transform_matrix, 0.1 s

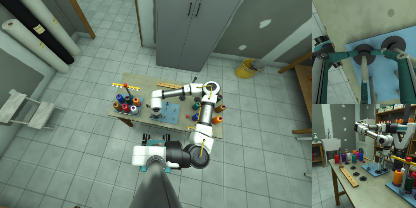R 345 5 30, 0 -1 -100, 58 -82 1, 36, tips 0 -24 198, 22 13 199, -20 13 199. Base. Camera 75 -3 1033, 36 1 -93, 3 -100 0
matrix: 0.817 0.577 0.001 0.345 0.577 -0.817 -0.007 0.005 -0.003 0.006 -1.000 0.030; gripper: 0.036; thumb: 0.000 -0.024 0.198; index: 0.022 0.013 0.199; middle: -0.020 0.013 0.199
base: 0.000 0.000 0.000

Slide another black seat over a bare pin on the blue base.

matrix: 0.817 0.577 0.001 0.346 0.577 -0.817 -0.007 0.005 -0.003 0.006 -1.000 0.041; gripper: 0.037
